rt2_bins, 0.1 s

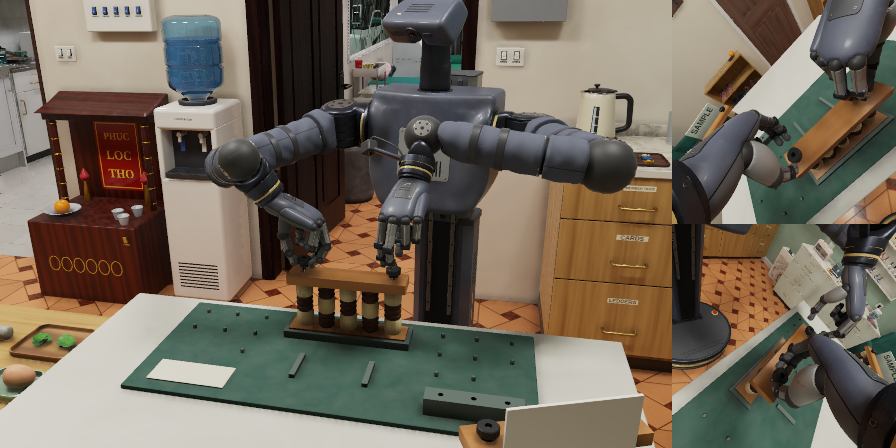R 534 -92 161, 0 0 -100, -45 89 0, 18, tips 16 29 124, 24 63 125, 6 61 125, -10 43 56, -22 42 51. L 499 70 181, 0 0 -100, -100 1 0, 37, tips 15 -21 124, 24 -72 125, 6 -73 126, -10 -40 66, -21 -39 60. Base. Camera 1493 432 630, -85 -40 -35, -43 90 -2

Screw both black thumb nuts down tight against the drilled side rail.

0 128 128 135 128 128 128 247 128 128 128 128 128 128 128 128 128 128 128 128 128 128 128 128 128 128 128 128 128 156 128 128 128 128 128 128 128 128 128 128 128 128 128 128 128 128 128 128
